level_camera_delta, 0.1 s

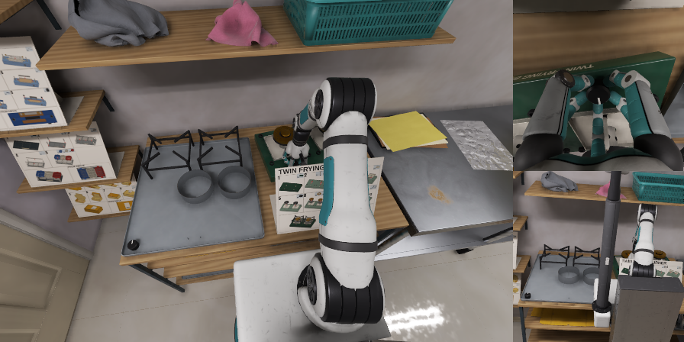R 182 818 645, 0 100 0, -67 0 74, 33, tips 0 -25 147, 24 -7 146, 14 20 147, -15 19 147, -24 -7 146. Base. Camera 896, 0 81 59, 100 0 0

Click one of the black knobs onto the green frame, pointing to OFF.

R500498499500500500502t500498499i502500499m501502499r499502499l498500499 B500500500
